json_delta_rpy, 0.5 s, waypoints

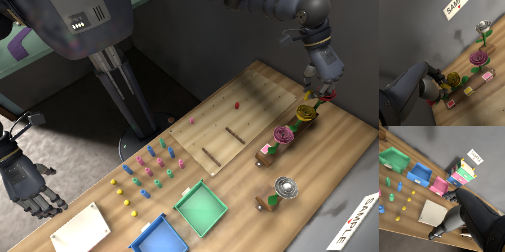R 430 -310 214, 0 0 -100, 100 0 0, 96, tips 15 -12 123, 21 106 124, 4 106 125, -13 107 122, -28 104 102. L 603 454 238, 0 0 -100, -100 0 0, 10, tips 14 -33 125, 24 -57 125, 6 -57 126, -10 -43 57, -22 -42 51. Base. Camera 772 -32 742, -48 21 -85, 54 84 -10

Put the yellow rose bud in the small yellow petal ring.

{"right": {"position": {"x": 0.3, "y": -0.2, "z": -0.3}}, "left": {"position": {"x": 27.5, "y": -19.2, "z": -7.5}, "grip": 0.00, "thumb": {"thumb_x": 0.2, "thumb_y": -9.5, "thumb_z": -2.4}, "index": {"index_x": -0.9, "index_y": 3.4, "index_z": -0.8}, "middle": {"middle_x": -0.5, "middle_y": 4.8, "middle_z": -2.4}, "ring": {"ring_x": -0.3, "ring_y": 0.6, "ring_z": -0.1}, "little": {"little_x": 0.6, "little_y": 0.8, "little_z": 0.6}}}
